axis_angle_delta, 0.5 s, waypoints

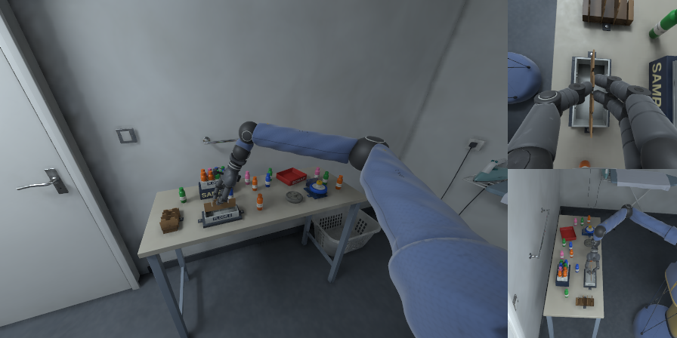R 826 -94 106, 6 44 -90, 100 -3 5, 0, tips 0 -10 176, 15 11 178, -15 10 178. Base. Head -19 26. Camera 144 -36 598, 85 -29 -44, -33 -94 0

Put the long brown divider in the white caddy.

position: 0.1 -0.1 -0.7; rotation: -0.64 -0.62 -0.45 1.1; gripper: 0.0; thumb: 0.0 1.0 -0.5; index: 0.0 -0.8 -0.3; middle: 0.0 -0.7 -0.3
base: 0.0 0.0 0.0
